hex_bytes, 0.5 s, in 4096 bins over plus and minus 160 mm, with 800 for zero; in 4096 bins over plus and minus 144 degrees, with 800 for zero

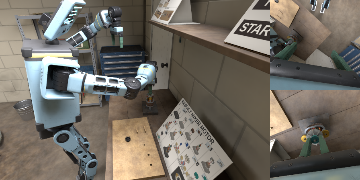R 103 565 997, -1 100 -1, 0 1 100, 24. L -133 230 1106, 0 100 0, -54 0 84, 110. Base. Camera 1547, -1 48 88, 100 2 0

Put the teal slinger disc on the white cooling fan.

7FF8018107FF7FE8009FB800800800800800800000800800800
